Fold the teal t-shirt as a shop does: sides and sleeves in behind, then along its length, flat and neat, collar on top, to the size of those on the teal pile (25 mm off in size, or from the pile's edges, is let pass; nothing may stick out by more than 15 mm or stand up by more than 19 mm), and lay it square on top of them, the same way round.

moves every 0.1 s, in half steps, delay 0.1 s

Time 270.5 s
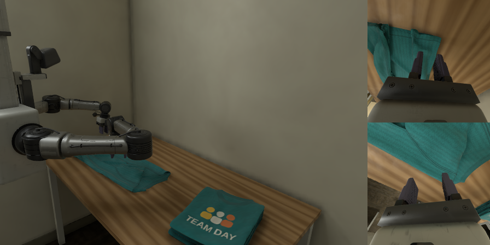C517 R425640542502600506600498501055e460591466 L365647657487599498566510574026e294592632

R563500439496520502500
R561500437496520502500
R563500437496520502500
R561500439496520502500
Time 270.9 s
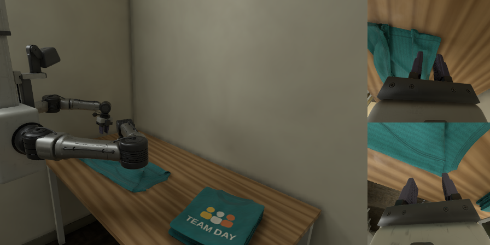C517 R438640529501600503599499486055e457592449 L365648657486599498566510574026e294592632

R557500443496518502500
R549500450496516500500
R540500460498512500500
R530500469498510500500
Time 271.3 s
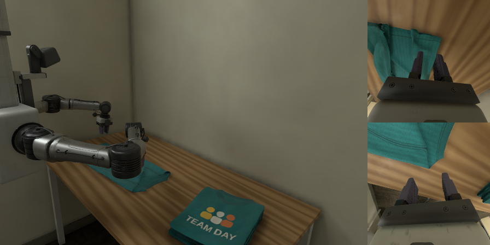C517 R448640519500600501597500476055e454593437 L365648657486599498566510574026e294592632

R521500481
R513500489500504500500
R506500494
hold
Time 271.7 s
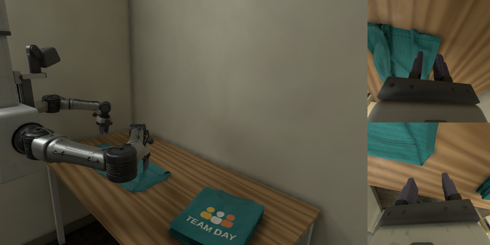C517 R452640515500600500596500472055e452593433 L365647657486599498566510574026e294592632

hold
hold
R498502506500500500496 L498500498500500500496
R497502514 L496502494502500502500
R495506524 L493504488502500504500
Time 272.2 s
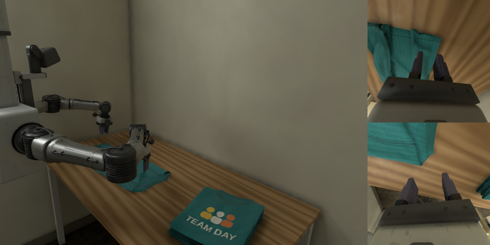C517 R451640516500600500596500472055e453593435 L365648657486599498566510574026e294592632

R492508534 L491504484504500506500
R490514544500500500496 L487508477506500508496
R489518554 L483512473506500508496
R487522557500500500496e519498561 L483514471505500510496e492502504
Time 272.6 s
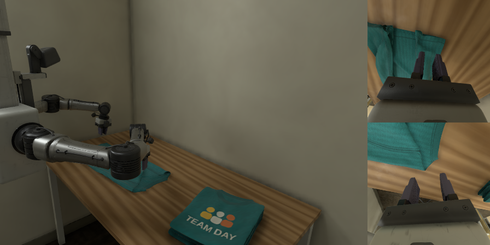C517 R450643525500600500596500472047e456593444 L362649652481598502565511575018e292592633

R487524557 L483516471505500510496
R489526556500500500497 L484520469505500510496
R489530554 L484524469505500510496
R487532555 L484524469505500510497
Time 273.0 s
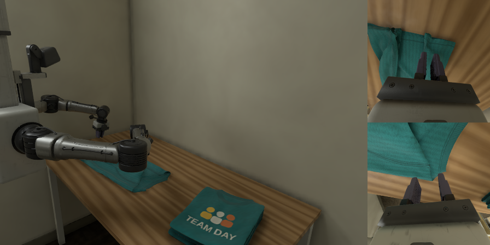C517 R447648536500600500596500471040e459594457 L359653647474596506565512575010e291593633

R485536557 L483526471505500510497e502502500
R487540555e505510560 L481530471505500510500
R489542554e501512562 L483530471505500510497
R490536548 L485528473505500510500
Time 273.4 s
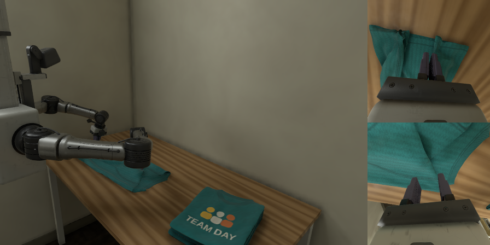C517 R445656547500600500596500471040e460597470 L355659641467594510564514576001e292594633

R490534540 L489526479504500508500
R495526528 L493522486
R497514516 L497510490502500502500
R498506508 L498504496
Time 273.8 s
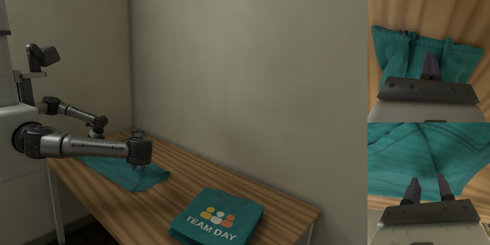C517 R443662555500600500596500471040e460600477 L353663637463592512563515576000e293596633

R500502502
hold
hold
R500504500 L500504500
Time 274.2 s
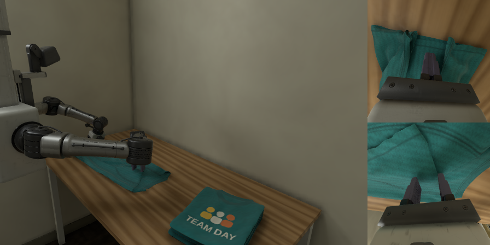C517 R443663555500600500596500471040e460600477 L353664636462592513563515576000e293596633

R500508500 L500506500
R500514500 L500512500
R500520500 L500514500
R500522500 L500516498
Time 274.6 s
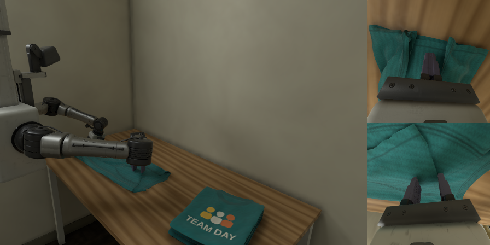C517 R443666556500600500596500471040e459602477 L353666636462592513563515576000e293597632

R500522500 L500516500
R500522500 L500516500
R500522500 L500516500
R500518500 L500512500
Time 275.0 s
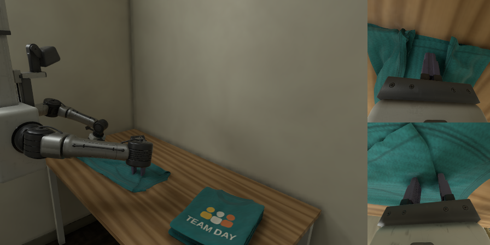C517 R443670556500600500596500471040e459604478 L353670636462592513563515576000e294599632

R500514498 L500508500
L500504500
L498502500
L496502500
L496502502
